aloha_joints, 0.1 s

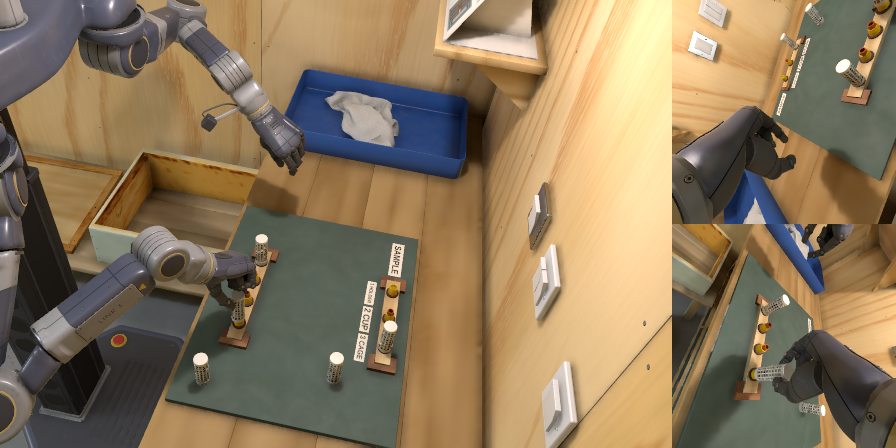R joints 62 47 -96 121 45 -66 -20, 404 -83 107, 28 -10 -95, 36 93 1, 9, tips 15 31 124, 16 65 125, 6 45 62, -10 42 56, -22 42 51. L joints 82 74 -96 129 47 -64 14, 415 249 165, 18 27 -95, -84 54 0, 11, tips 15 -29 124, 15 -65 125, 7 -43 74, -9 -40 66, -22 -39 60. Torso joints 651. Base. Camera 624 -722 996, -6 70 -71, 98 18 10
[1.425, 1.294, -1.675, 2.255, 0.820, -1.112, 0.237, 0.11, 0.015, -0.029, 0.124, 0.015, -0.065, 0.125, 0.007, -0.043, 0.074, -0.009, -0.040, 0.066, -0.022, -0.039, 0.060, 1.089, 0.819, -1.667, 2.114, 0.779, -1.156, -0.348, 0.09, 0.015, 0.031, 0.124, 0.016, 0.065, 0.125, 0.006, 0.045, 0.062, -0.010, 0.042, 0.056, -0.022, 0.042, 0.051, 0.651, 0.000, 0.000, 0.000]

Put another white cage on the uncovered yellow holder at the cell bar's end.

[1.424, 1.294, -1.675, 2.255, 0.820, -1.112, 0.237, 0.11, 0.015, -0.029, 0.124, 0.015, -0.065, 0.125, 0.007, -0.044, 0.074, -0.009, -0.040, 0.066, -0.021, -0.040, 0.059, 1.111, 0.804, -1.700, 2.099, 0.762, -1.131, -0.365, 0.00, 0.016, 0.042, 0.120, 0.017, 0.053, 0.121, 0.006, 0.045, 0.062, -0.011, 0.042, 0.057, -0.021, 0.041, 0.051, 0.651, 0.000, 0.000, 0.000]
